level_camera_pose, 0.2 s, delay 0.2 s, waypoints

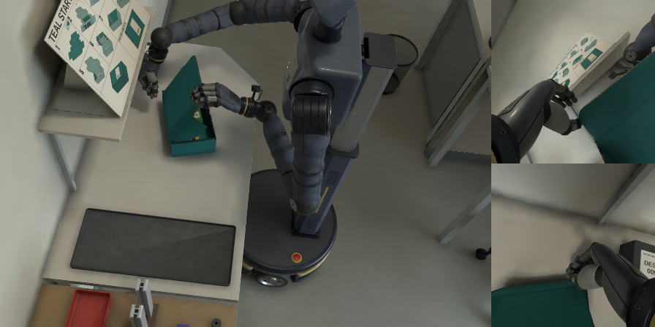R -194 1421 1207, 33 84 -43, -86 46 24, 0, tips 15 42 124, 21 51 126, 4 50 125, -13 51 122, -28 53 109. L -29 1240 1044, -92 40 -4, 40 91 -12, 34, tips 14 -22 125, 21 -71 126, 4 -71 125, -13 -72 121, -27 -73 109. Base. Camera 1531, 8 83 55, 99 -10 0
R452855552533584457414546524000t500500500i500500500m500500500r500500500l500500500 L493810511408540496540591488034t500500500i500500500m500500500r500500500l500500500 B500500500

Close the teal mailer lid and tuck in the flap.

R449860529528585455413543526000t500503499i500497499m500499500r500501500l500501500 L493811524408540497540591489034t501500500
